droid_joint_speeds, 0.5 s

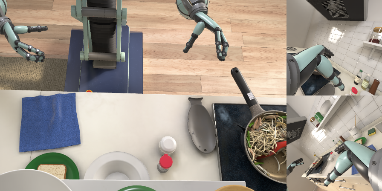R joints 10 37 1 120 92 -51 41, 494 -155 229, -4 98 -19, 100 5 8, 96, tips 15 -12 123, 21 106 124, 4 106 125, -13 107 122. L joints 18 31 9 134 5 -73 80, 569 379 307, 87 -25 -43, -42 -82 -39, 96, tips 15 12 123, 21 -106 124, 4 -106 125, -13 -107 122. Torso joints 414. Camera 1122 124 1112, -44 7 -90, 0 100 7

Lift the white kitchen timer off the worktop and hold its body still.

[0.00, 0.00, 0.00, 0.00, 0.00, 0.00, 0.00, 0.00, 0.000, 0.000, 0.000, 0.000, 0.000, 0.000, 0.000, 0.000, 0.000, 0.000, 0.000, 0.000, 0.13, 0.56, -0.49, -0.44, 0.55, 0.79, -0.80, 0.00, 0.000, 0.000, 0.000, 0.000, 0.000, 0.000, 0.000, 0.000, 0.000, 0.000, 0.000, 0.000, 0.000]
